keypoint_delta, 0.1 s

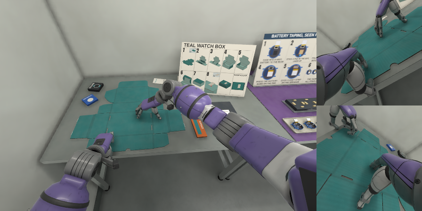R -50 542 441, -2 100 1, -100 -2 9, 96, tips 15 -12 123, 21 106 124, 4 106 125, -13 107 122. L -207 553 272, -1 98 17, 9 18 -98, 22, tips 16 -21 107, 17 -73 108, 6 -43 74, -10 -40 67. Base. Head -17 46. Camera 1407, 0 72 70, 100 0 0

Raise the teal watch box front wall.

R499503500503499500503503500t500498499i500500500m499502500r500500500 L499502501t500500500i500500500m500500499r500500500 B500500500
